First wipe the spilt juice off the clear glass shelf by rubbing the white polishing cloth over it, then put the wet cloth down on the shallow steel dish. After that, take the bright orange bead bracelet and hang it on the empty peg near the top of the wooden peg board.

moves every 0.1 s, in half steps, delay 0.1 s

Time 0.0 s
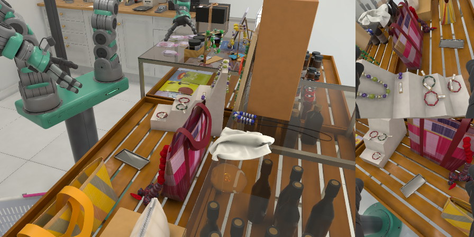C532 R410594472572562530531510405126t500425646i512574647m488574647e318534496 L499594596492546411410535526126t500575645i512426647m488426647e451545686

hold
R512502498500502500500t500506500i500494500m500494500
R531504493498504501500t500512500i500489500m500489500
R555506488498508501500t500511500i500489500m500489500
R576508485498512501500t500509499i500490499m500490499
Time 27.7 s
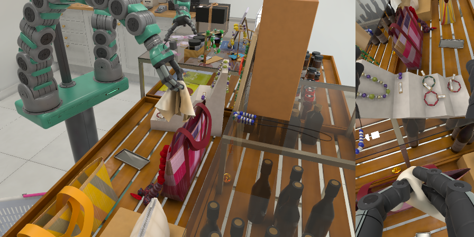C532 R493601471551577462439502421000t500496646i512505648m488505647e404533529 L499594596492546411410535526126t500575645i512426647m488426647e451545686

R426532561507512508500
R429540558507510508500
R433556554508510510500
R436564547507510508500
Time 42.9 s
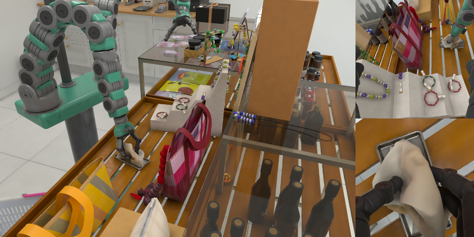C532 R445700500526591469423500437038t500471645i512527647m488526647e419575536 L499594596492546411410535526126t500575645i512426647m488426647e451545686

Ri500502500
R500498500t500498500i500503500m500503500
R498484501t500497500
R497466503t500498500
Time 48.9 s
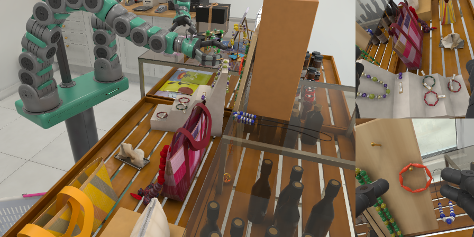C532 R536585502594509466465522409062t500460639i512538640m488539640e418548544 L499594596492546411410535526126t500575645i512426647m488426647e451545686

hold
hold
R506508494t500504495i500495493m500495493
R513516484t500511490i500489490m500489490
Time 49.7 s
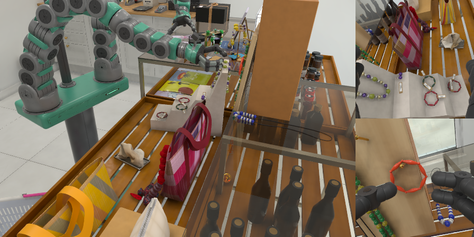C532 R540590498593508465464523410035t500472629i512524631m488525631e423553540 L499594596492546411410535526126t500575645i512426647m488426647e451545686

R517516483501500496500t500503501i500497500m500496500
R517516483t500504501
R519516482t500505500m500500499
R520514484t500506498i500498499m500499499
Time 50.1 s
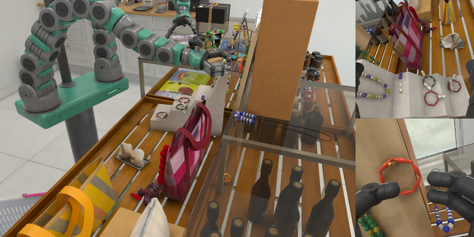C532 R544594494593507465464524410028t500476630i512521631m488521631e427557536 L499594596492546411410535526126t500575645i512426647m488426647e451545686

R522512485t500500499i500499500
R523508487t500501499i500497499m500497499
R522504490t500499501i500501501m500500501
R524502491t500500501m500501501
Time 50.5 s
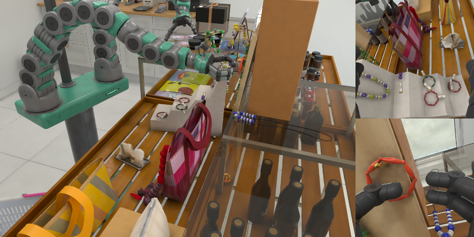C532 R549596491593507465464524410025t500478629i512520630m488520630e431561533 L499594596492546411410535526126t500575645i512426647m488426647e451545686

R524502491
R521504492
R511502496
hold
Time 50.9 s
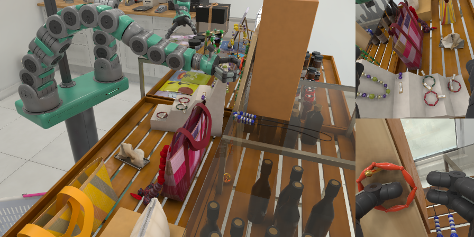C532 R553596489593507465464524410026t500478629i512521631m488521631e434563532 L499594596492546411410535526126t500575645i512426647m488426647e451545686

R500498500
Rt500505500i500494500m500495500
hold
Rt500505500i500494499m500495500
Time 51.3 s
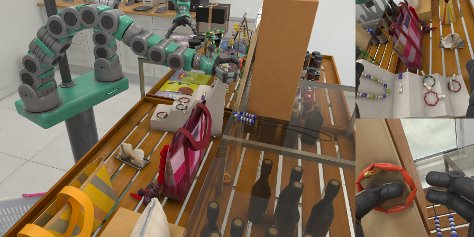C532 R553596489593507465464524410019t500481629i512517631m488518631e434563532 L499594596492546411410535526126t500575645i512426647m488426647e451545686

Rt500503500i500494499m500495500
Rt500503500i500495500m500495500
Rt500503500i500495500m500495500
Rt500503500i500495500m500495500
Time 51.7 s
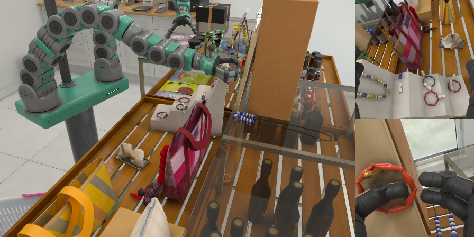C532 R553596489593507465464524410010t500485630i512511631m488512631e434563532 L499594596492546411410535526126t500575645i512426647m488426647e451545686

Rt500504500i500495500m500495500
Rt500504500i500495500m500495500
Rt500504500i500496500m500495500
Rt500505500
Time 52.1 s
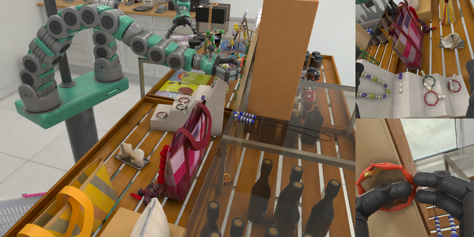C532 R553596489593507465464524410001t500489630i512506631m488507631e434563532 L499594596492546411410535526126t500575645i512426647m488426647e451545686

Rt500501498i500498498m500499498
Rt500503496i500496497m500497497
Rt500506495i500494496m500495496
Rt500506496
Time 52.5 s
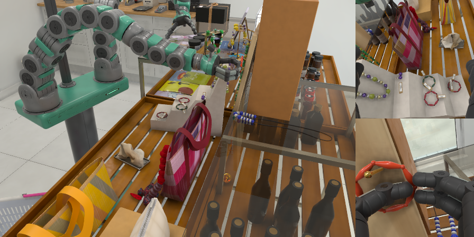C532 R553596489593507465464524410000t500489629i512506630m488506630e434563532 L499594596492546411410535526126t500575645i512426647m488426647e451545686

Rt500507496i500494497m500495497
R500498500
R500496500m500494497
R500494500
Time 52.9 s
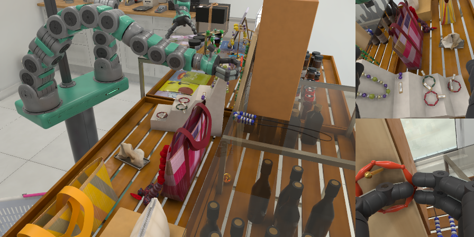C532 R553596489593507465464524410000t500490629i512505630m488506630e434563532 L499594596492546411410535526126t500575645i512426647m488426647e451545686

R502492499
R502494499t500507496i500493496
R500496500
hold
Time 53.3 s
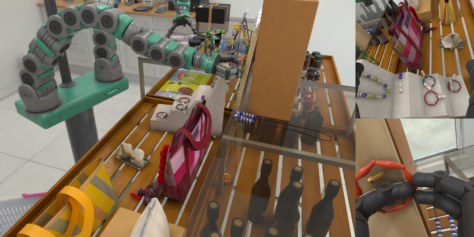C532 R553595489593507465464524410000t500490629i512505630m488505630e434563532 L499594596492546411410535526126t500575645i512426647m488426647e451545686

hold
hold
hold
hold
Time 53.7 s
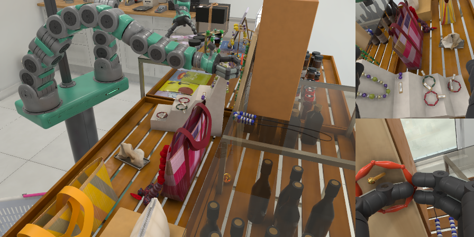C532 R553594489593507465464524410000t500490629i512505630m488505630e434562532 L499594596492546411410535526126t500575645i512426647m488426647e451545686

R500498500
hold
hold
hold
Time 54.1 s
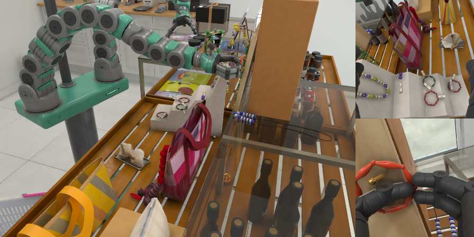C532 R553594489593507465464524410000t500490629i512505630m488505630e434562532 L499594596492546411410535526126t500575645i512426647m488426647e451545686

R493500505
R486498509
R483496511
R478496510
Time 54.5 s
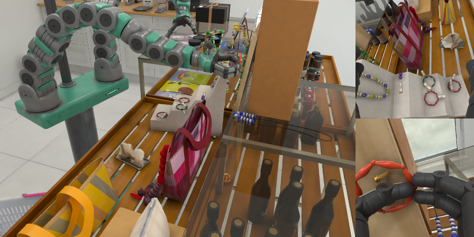C532 R550593491593506465465524410000t500490629i512505630m488505630e432561533 L499594596492546411410535526126t500575645i512426647m488426647e451545686

R474496510
R474490511
R482476515491502503500
R494462517481506507500
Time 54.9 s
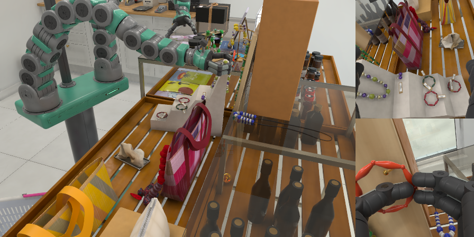C532 R546591493593506464464521409000t500490629i512505630m488505630e428557536 L499594596492546411410535526126t500575645i512426647m488426647e451545686

R504456518474508511500
R513454519471508513500
R518458519473506512500
R516464522474506511500
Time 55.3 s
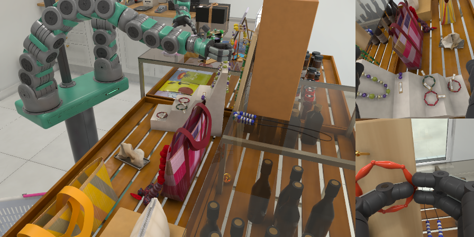C532 R548581498591507458458499409000t500490629i512505630m488505630e429556547 L499594596492546411410535526126t500575645i512426647m488426647e451545686

R516462520476504509500
R512470517478504510500
R508480510485504505500
R503490503
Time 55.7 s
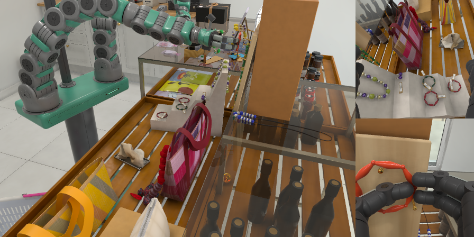C532 R550575501589506454456483412000t500490629i512505630m488505630e430554549 L499594596492546411410535526126t500575645i512426647m488426647e451545686

hold
R499498498498500501500
hold
R500498500
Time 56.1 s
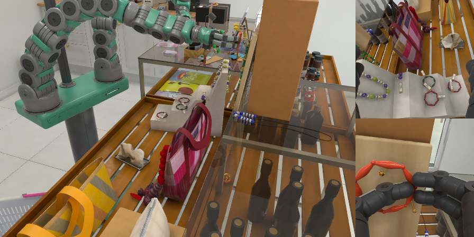C532 R550574501589506454456481412000t500490629i512505630m488505630e430553549 L499594596492546411410535526126t500575645i512426647m488426647e451545687

hold
hold
R508502497
R517506494
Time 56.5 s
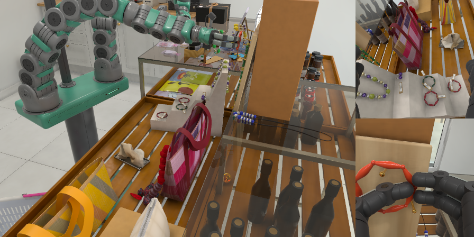C532 R552575500589506454456481412000t500490629i512505630m488505630e431554549 L499594596492546411410535526126t500575645i512426647m488426647e451545686

R523508494
R523510492
R521512492
R519512495
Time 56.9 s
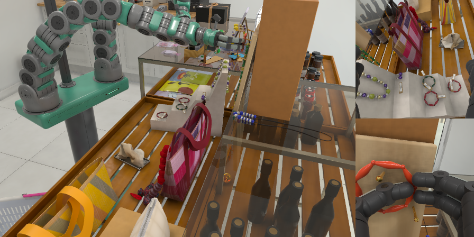C532 R556576499589506454456482412000t500490629i512505630m488505630e435557546 L499594596492546411410535526126t500575645i512426647m488426647e451545686

R513510502
R509508507
R505504507
hold
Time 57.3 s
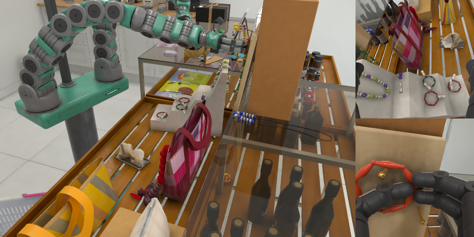C532 R558578500589506454456481412000t500490629i512505630m488505630e437559546 L499594596492546411410535526126t500575645i512426647m488426647e451545686

hold
Rt500504498i500495497m500497498
Rt500501500i500499500m500499500
Rt500499500i500501500m500501500
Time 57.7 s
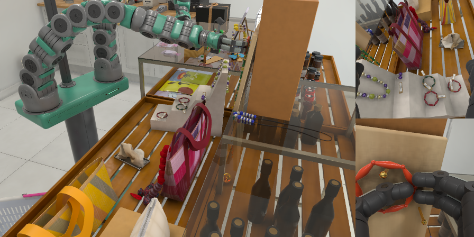C532 R558578500589505454456482412000t500490629i512505631m488506631e437559546 L499594596492546411410535526126t500575645i512426647m488426647e451545686

Rt500498500i500502500m500502500
Rt500498499i500502499m500502499
Rt500497500i500503500m500503500
Rt500494500i500509500m500508500
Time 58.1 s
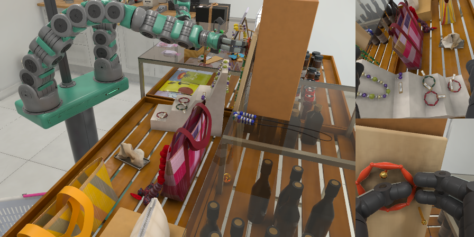C532 R558578500589505454456482412004t500487629i512508630m488508630e437559546 L499594596492546411410535526126t500575645i512426647m488426647e451545686

Rt500489500i500514500m500513500
Rt500490501i500513500m500513500
Rt500494501
hold
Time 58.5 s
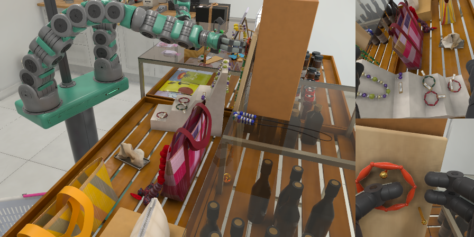C532 R558578500589505454456482412029t500476630i512522630m488522630e437559546 L499594596492546411410535526126t500575645i512426647m488426647e451545686

Rt500500499
Rt500500499
hold
R497500503
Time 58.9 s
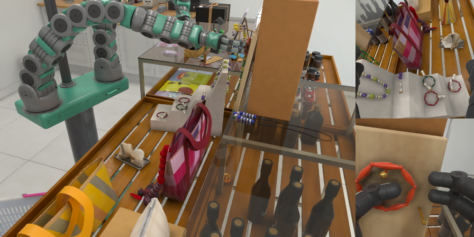C532 R558578500589505454456482412030t500476629i512523631m488523631e437559546 L499594596492546411410535526126t500575645i512426647m488426647e451545686

R486500509
R475498513
R469498514
R467502514t500496500i500504500m500504500
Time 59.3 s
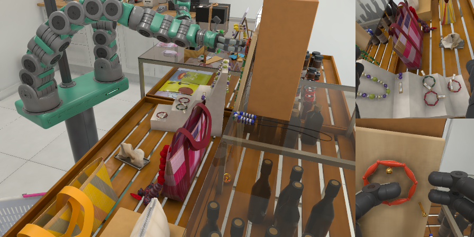C532 R553577502589505454456482412030t500476629i512523631m488523631e433556550 L499594596492546411410535526126t500575645i512426647m488426647e451545686

R461502521t500491501i500510501m500509501
R450498527t500491502m500509502e458488549
R436502534e449488565
R431504532e446486562
